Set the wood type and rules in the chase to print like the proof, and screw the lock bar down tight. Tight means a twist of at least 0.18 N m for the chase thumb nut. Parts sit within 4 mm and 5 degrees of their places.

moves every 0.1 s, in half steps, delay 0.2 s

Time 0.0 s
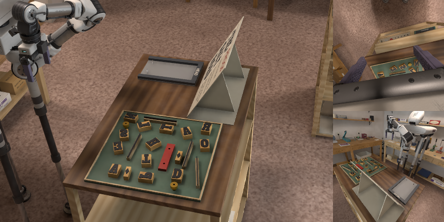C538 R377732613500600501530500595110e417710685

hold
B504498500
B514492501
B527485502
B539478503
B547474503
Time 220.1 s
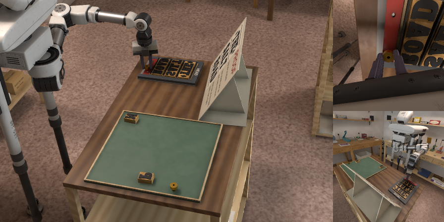C538 R464799717500600500600500495023e375736732

R498500501501604502500
R498500501501604502500e503526505
R498500501501606502500
R498500501503600501500
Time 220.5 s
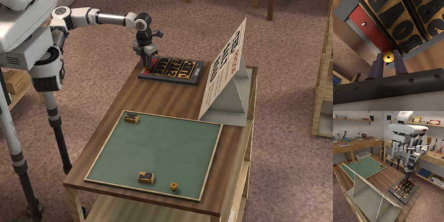C538 R464799717500600500568500427023e375740733

R498500501503576501500
R498500501501550502500
R498500501501538502500
R498500501501534502500
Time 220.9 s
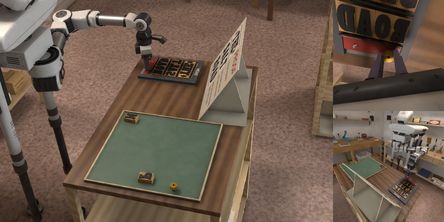C538 R464799717500600500511500401023e375745734

R498500501501534502500
R498500501501538502500
R498500501503562501500
R498500501503590501500
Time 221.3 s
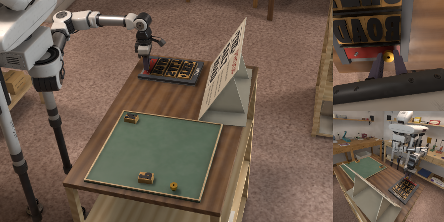C538 R464799717500600500484500401023e375746734

R498500501501602502500
R498500501501604502500
R498500501503604501500
R498500501503604501500
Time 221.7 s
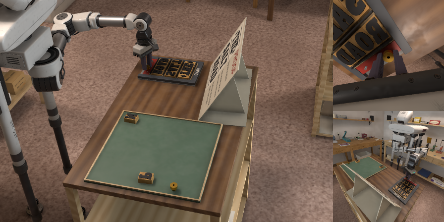C538 R464799717500600500428500431023e375748734

R498500501503606501500
R498500501503606501500
R498500501503604501500
R498500501501604502500
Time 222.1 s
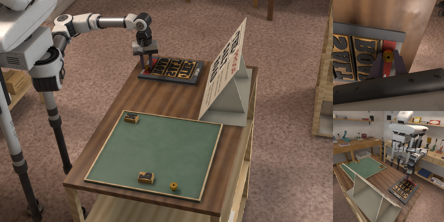C538 R464799717500600500400500502023e376750734

R498500501501604502500
R498500501503604501500
R498500501503606501500
R498500501503598501500
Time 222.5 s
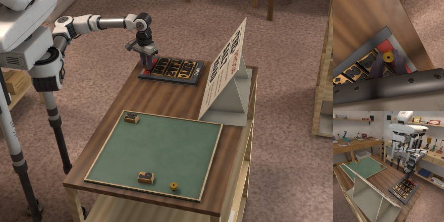C538 R464799717500600500430500571023e376752734

R498500501501562502500
hold
hold
hold
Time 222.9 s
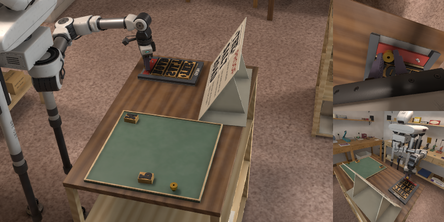C538 R464799717500600500479500598023e376754735

R498500501501500502510
R498500501501500502508
hold
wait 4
R500500500
